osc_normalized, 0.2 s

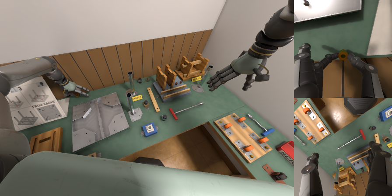R 479 -316 345, 0 0 -100, 0 100 0, 126, tips 0 -75 145, 23 74 147, 0 74 147, -23 74 147. L 568 630 50, 12 5 -99, -32 95 1, 21, tips 0 20 145, 23 -87 141, 0 -18 146, -23 -87 141. Base. Camera 129 10 658, 61 7 -79, 11 -99 0

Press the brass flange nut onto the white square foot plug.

[0.000, 0.000, 0.000, 0.000, 0.000, 0.000, -1.00, 0.000, 0.000, 0.000, 0.000, 0.000, 0.000, 0.000, 0.000, 0.000, 0.000, 0.000, 0.000, 0.000, 0.000, 0.000, 0.000, 0.000, 0.000, 0.91, 0.000, 0.000, 0.000, 0.000, 0.000, 0.000, 0.000, 0.000, 0.000, 0.000, 0.000, 0.000, 0.000, 0.000, 0.000]
